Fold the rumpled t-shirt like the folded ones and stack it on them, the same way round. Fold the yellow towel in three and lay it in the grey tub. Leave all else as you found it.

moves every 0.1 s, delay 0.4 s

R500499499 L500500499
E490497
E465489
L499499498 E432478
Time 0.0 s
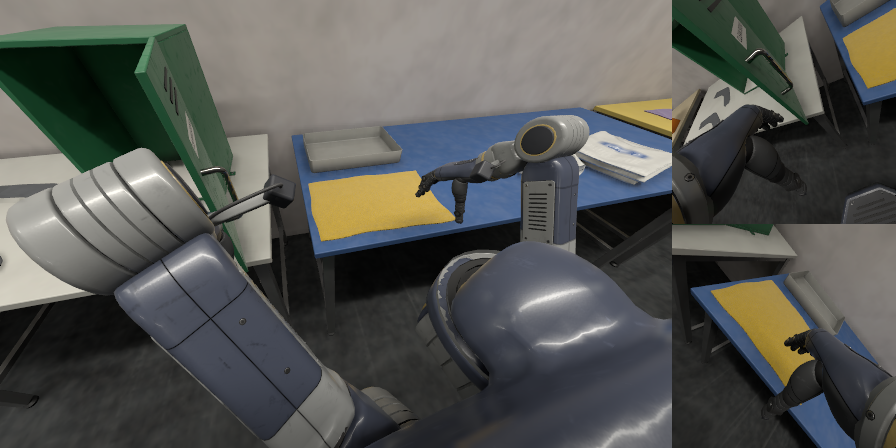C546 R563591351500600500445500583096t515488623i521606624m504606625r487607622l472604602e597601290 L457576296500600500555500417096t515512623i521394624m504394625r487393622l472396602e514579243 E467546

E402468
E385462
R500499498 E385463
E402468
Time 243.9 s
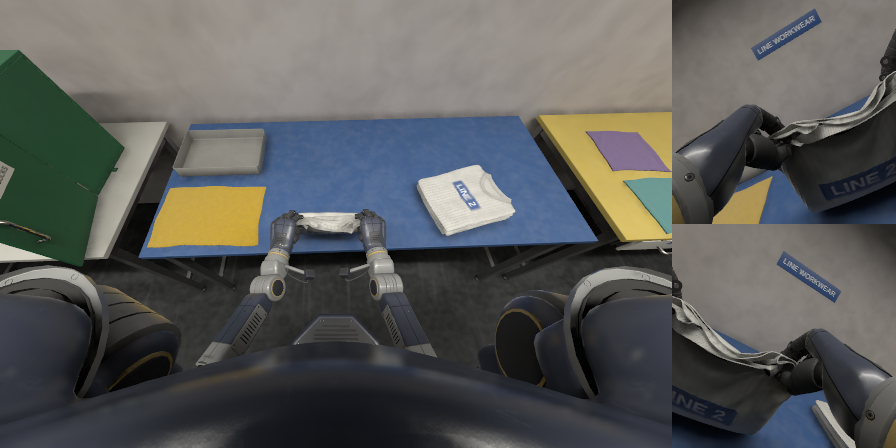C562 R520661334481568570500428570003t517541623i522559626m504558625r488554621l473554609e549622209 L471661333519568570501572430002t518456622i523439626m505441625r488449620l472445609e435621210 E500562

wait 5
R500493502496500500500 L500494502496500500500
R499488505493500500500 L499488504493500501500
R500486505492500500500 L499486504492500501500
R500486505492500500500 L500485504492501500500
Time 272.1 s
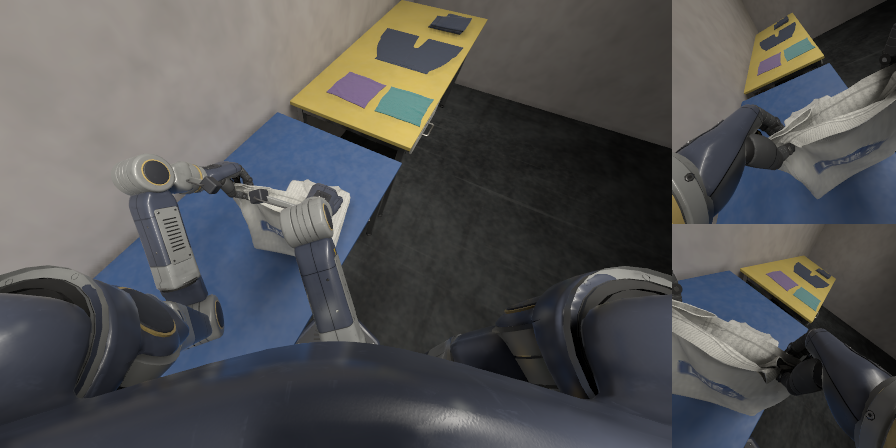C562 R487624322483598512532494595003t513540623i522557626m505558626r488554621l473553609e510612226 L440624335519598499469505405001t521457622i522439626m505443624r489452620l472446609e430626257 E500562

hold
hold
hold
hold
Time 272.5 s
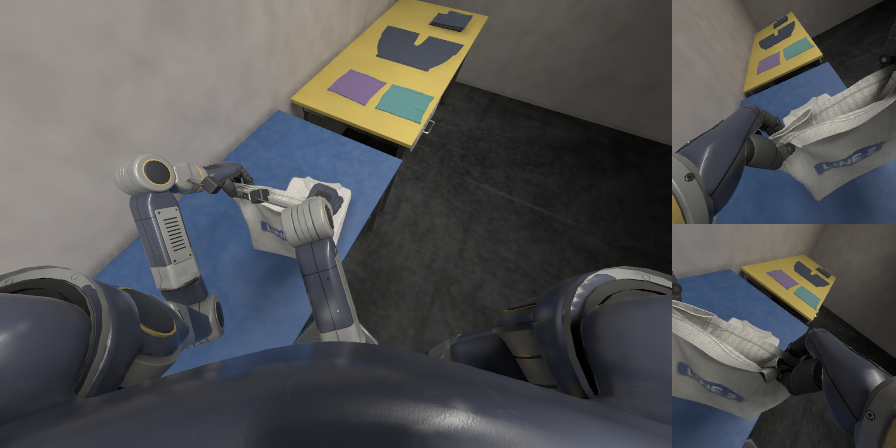C562 R487625321483598511532495595003t513540623i522557626m505558626r488554621l473553609e509612223 L440624334519598498468504405001t521457622i522439626m505443624r489452620l472446609e429626254 E500562

hold
hold
hold
hold
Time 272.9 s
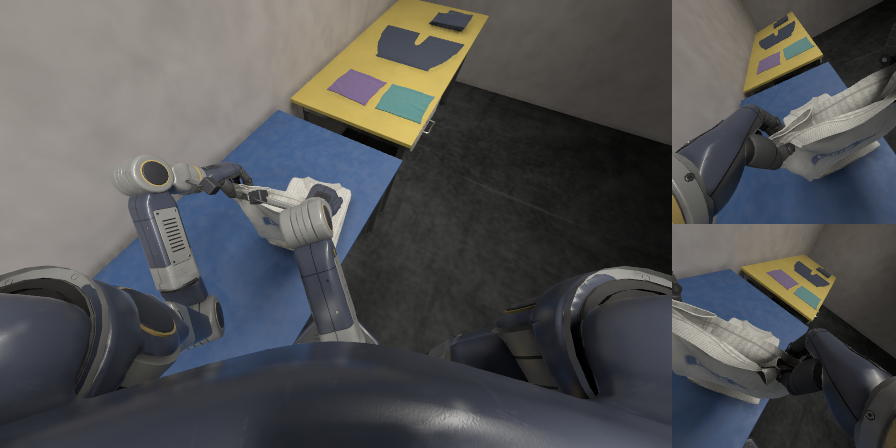C562 R487624321483598511532495595003t513540623i522557626m505558626r488554621l473553609e510612224 L440624334519598499469505405001t521457622i522439626m505443624r489452620l472446609e430626255 E500562

hold
hold
hold
hold
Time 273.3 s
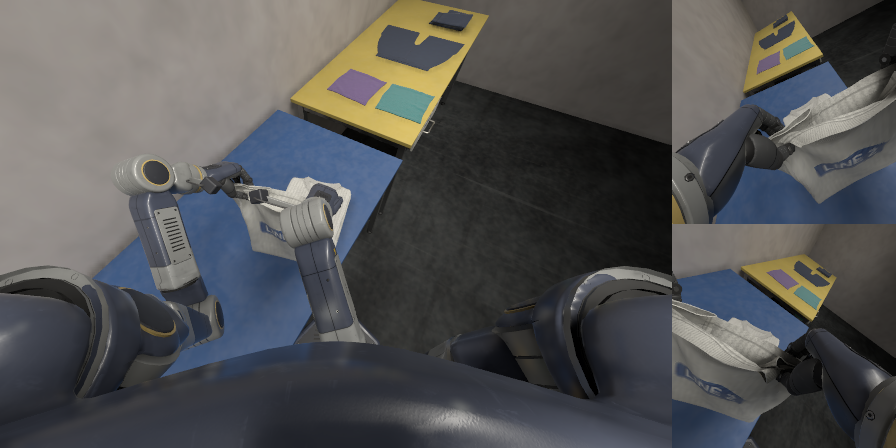C562 R487624321483598511532495595003t513540623i522557626m505558626r488554621l473553609e509612223 L440624334519598498469504405001t521457622i522439626m505443624r489452620l472446609e429626254 E500562

hold
hold
hold
hold
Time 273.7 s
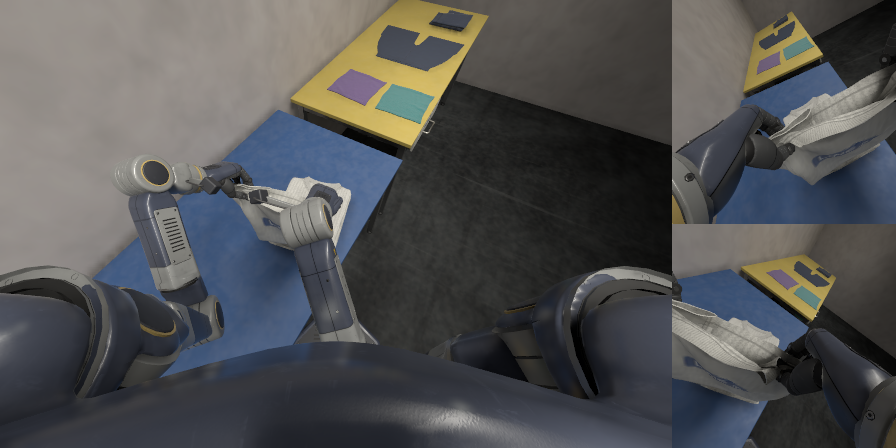C562 R487624321483598511532495595003t513540623i522557626m505558626r488554621l473553609e509612223 L440624334519598498469505405001t521457622i522439626m505443624r489452620l472446609e429626255 E500562

hold
hold
hold
hold
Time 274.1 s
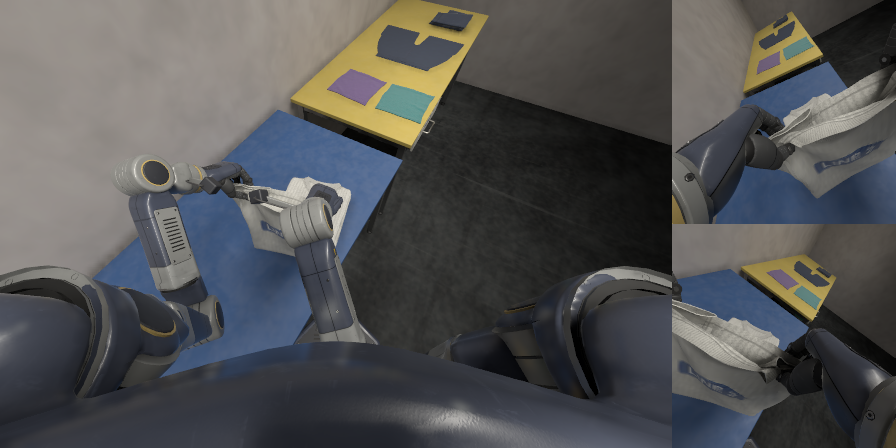C562 R487624321483598511532495595003t513540623i522557626m505558626r488554621l473553609e509612223 L440624334519598498469504405001t521457622i522439626m505443624r489452620l472446609e429626255 E500562

hold
hold
hold
hold
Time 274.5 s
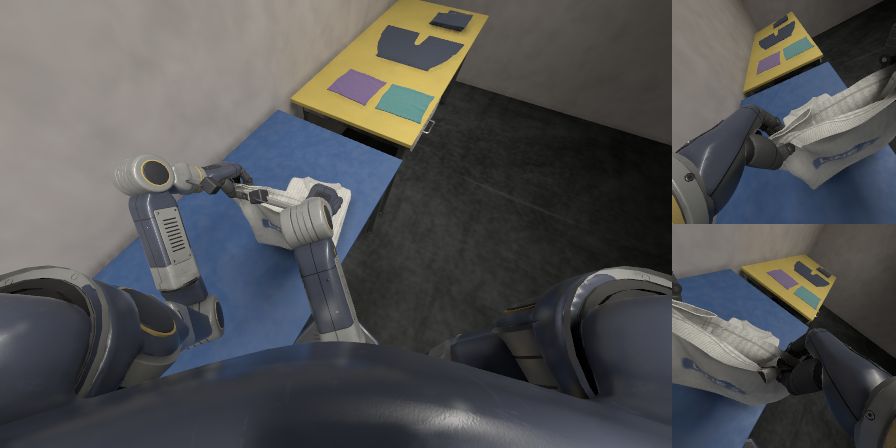C562 R487624321483598511532495595003t513540623i522557626m505558626r488554621l473553609e509612223 L440624334519598498469504405001t521457623i522439626m505443624r489452620l472446609e429626255 E500562

hold
hold
hold
hold
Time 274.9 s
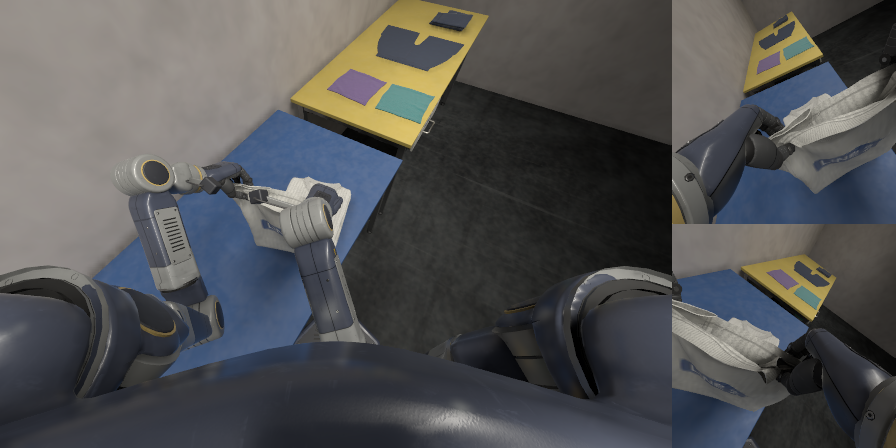C562 R487624321483598511532495595003t513540623i522557626m505558626r488554621l473553609e509612223 L440624334519598498469505405001t521457623i522439626m505443624r489452620l472446609e429626255 E500562

hold
hold
hold
hold
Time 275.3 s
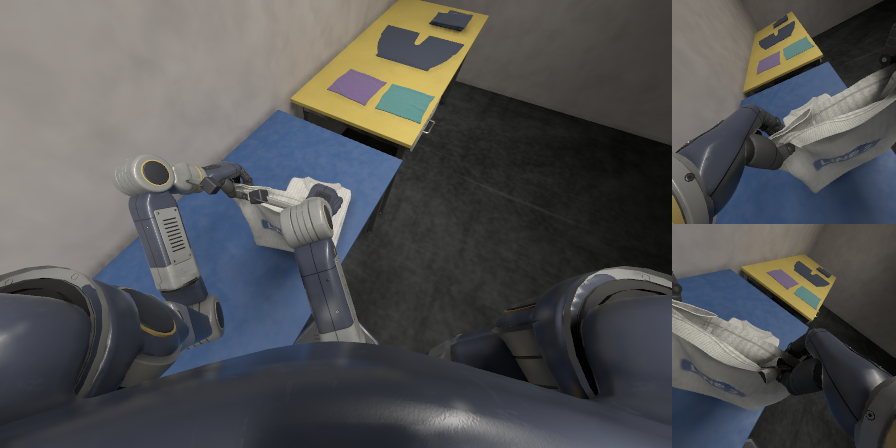C562 R487624321483598511532495595003t513540623i522557626m505558626r488554621l473553609e509612223 L440624334519598498469504405001t521457623i522439626m505443624r489452620l472446609e429626255 E500562

hold
hold
hold
R502503500 L502503500
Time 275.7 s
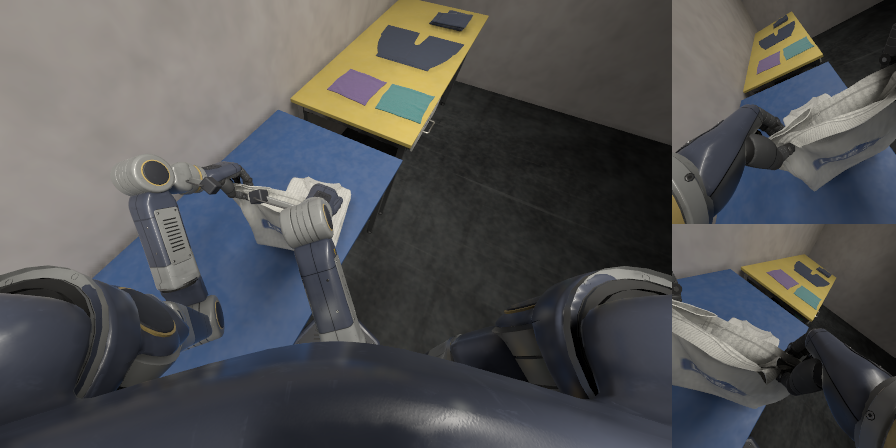C562 R487624321483598511532495595003t513540623i522557626m505558626r488554621l473553609e509612223 L440624334519598498469504405001t521457623i522439626m505443624r489452620l472446609e429626255 E500562

R502506502499500500500 L502506501
R503507502 L502507502499500500500
R503507503499500500500 L502507503
R503507506499500501500 L503507506499500501500
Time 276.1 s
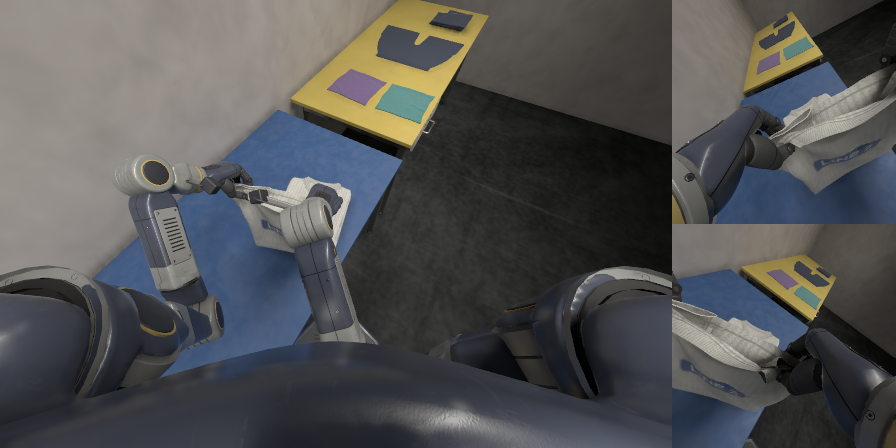C562 R487625321483598511532495595003t513540623i522557626m505558626r488554621l473553609e510612223 L440625335519598498469504405001t521457623i523439626m505443624r489452620l472446609e430626254 E500562

R504507510499500501500 L505507509499500501500
R505507512499500500500 L505506512499500500500
R505507512498500500500 L505507512499500500500
R505507511499500501500 L505507511499500501500
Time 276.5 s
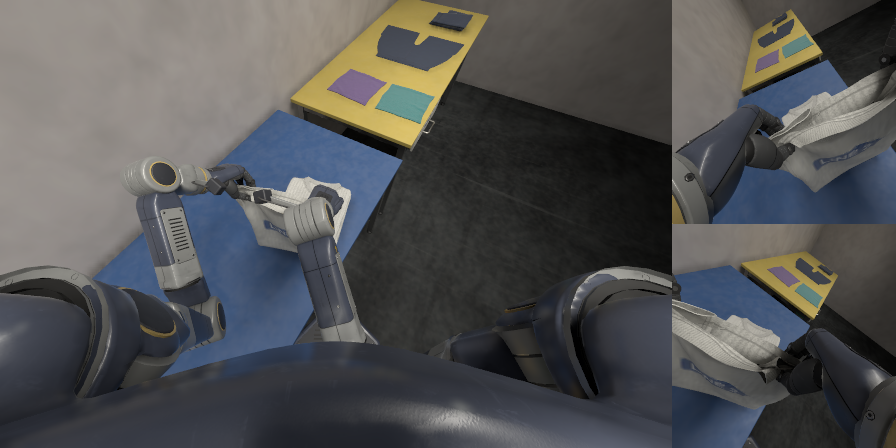C562 R487629323483598509531497595003t513540623i522557626m505558626r488554621l473553609e509612225 L441629337519598497468503405001t521457623i523439626m505443624r489452620l472446609e430626255 E500562

R505507511499500501500 L505506511499500501500
R506507511499500501500 L505506511498500501500
R505506511499500501500 L505506511
R505505511498500501500 L505505512499500501500
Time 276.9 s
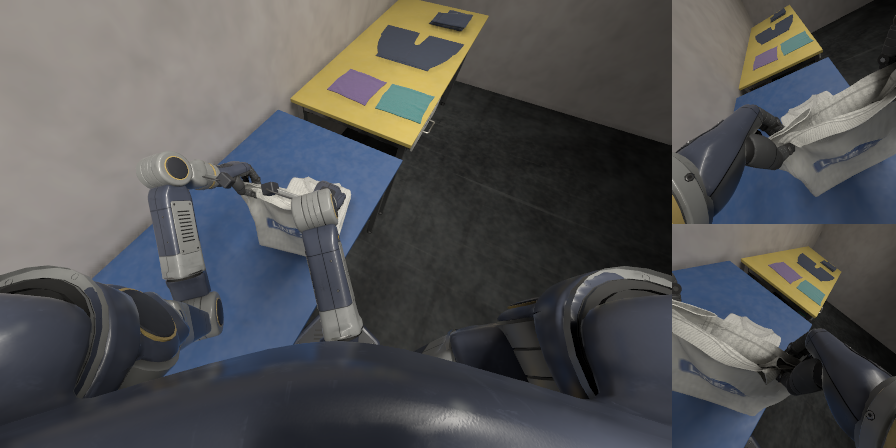C562 R489632329482598506531499595003t513540623i522557626m505558626r488554621l473553609e507611229 L442632342518598494468501405001t521457623i523439626m505443624r489452620l472446609e429625257 E500562

R505506512498500501500 L505505512498500501500
R505506512498500501500 L504506511
R505506511 L505506511498500500500
R505505511499500500500e498499514 L505505511498499501500
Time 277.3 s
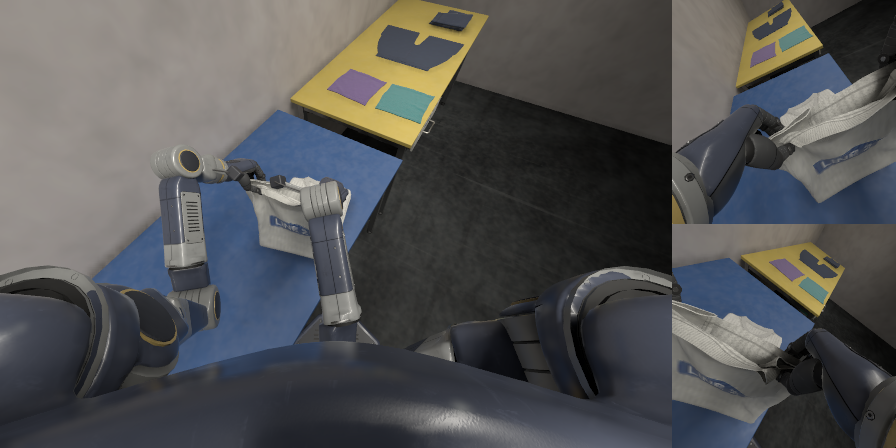C562 R491636335481598503531503595003t513540623i522557626m505558626r488554621l473553609e505610234 L444636349517598491468497405001t521457623i523439626m505443624r489452620l472446609e427624262 E500562

R505505511498500501500e498498515 L505505511498500501500
R505506511498500501500e497497515 L504505512498500501500
R505506512498500501500 L505506512
R505506512498500501500 L505506511498500501500
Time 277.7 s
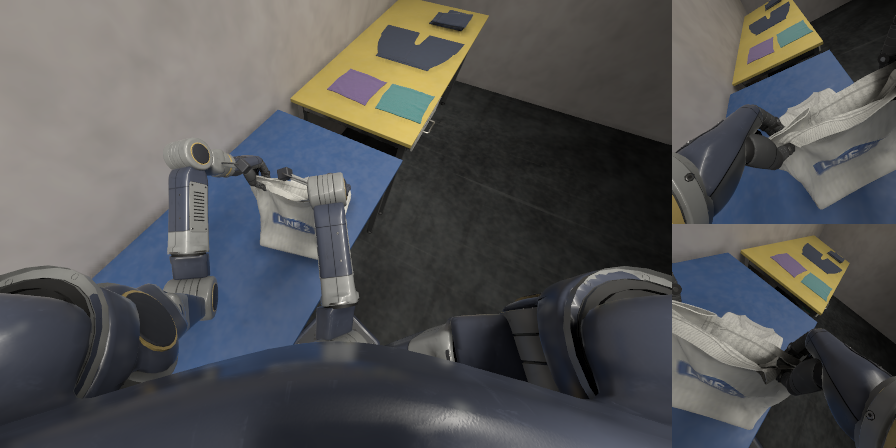C562 R492638340480598501531506595003t513540623i522557626m505558626r488554621l473553609e503609239 L446638353516598488468494405001t521457623i523439626m505443624r489452620l472446609e426622266 E500562

R505505510 L505505510
R504503505499501500500 L503502506
R502500501
hold
